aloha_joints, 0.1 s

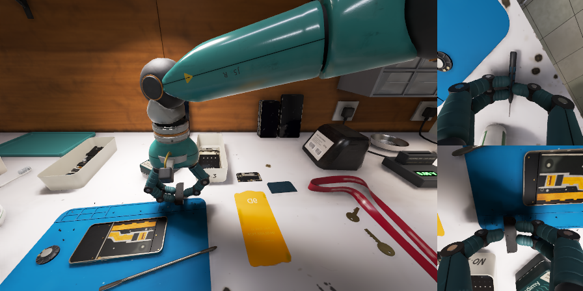R joints 88 13 -84 67 -100 74 156, 460 83 777, 0 3 -100, -12 99 3, 16, tips 0 -18 129, 12 15 131, -12 16 131. L joints 55 91 -82 124 -113 52 -166, 298 374 756, 2 -1 -100, -76 65 -2, 2, tips 0 12 130, 12 -8 131, -12 -8 131. Torso joints 470. Base. Head -1 29. Camera 199 -1 1047, 88 -1 -48, -1 -100 0
[0.954, 1.592, -1.440, 2.167, -1.972, 0.914, -2.892, 0.02, 0.000, 0.012, 0.130, 0.012, -0.008, 0.131, -0.012, -0.008, 0.131, 1.534, 0.225, -1.462, 1.164, -1.737, 1.287, 2.717, 0.13, 0.000, -0.018, 0.129, 0.012, 0.015, 0.131, -0.012, 0.016, 0.131, 0.470, 0.000, 0.000, 0.000, -0.010, 0.498]

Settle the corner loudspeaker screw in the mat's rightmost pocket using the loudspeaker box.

[0.954, 1.592, -1.440, 2.167, -1.971, 0.913, -2.892, 0.00, 0.000, 0.007, 0.127, 0.012, -0.003, 0.128, -0.012, -0.003, 0.128, 1.509, 0.240, -1.479, 1.198, -1.760, 1.267, 2.739, 0.10, 0.000, -0.015, 0.128, 0.012, 0.012, 0.129, -0.012, 0.014, 0.131, 0.470, 0.000, 0.000, 0.000, -0.010, 0.495]
